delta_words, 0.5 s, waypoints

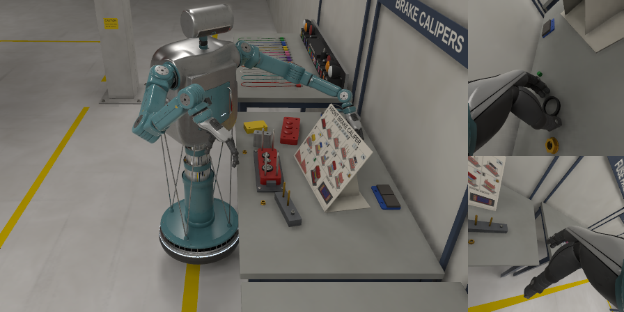R -34 757 1208, 0 100 0, 82 0 -57, 96, tips 15 -12 123, 21 106 124, 4 106 125. L 596 1060 1855, 0 100 -1, -49 1 87, 58, tips 15 -10 124, 24 -83 125, 7 -83 125. Base. Camera 1074, 1 53 85, 100 -1 0

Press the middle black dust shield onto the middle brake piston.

R right 1t500500500 L down 1 tipaway 0 close 10t500495500i500506500m500505500 B500500500
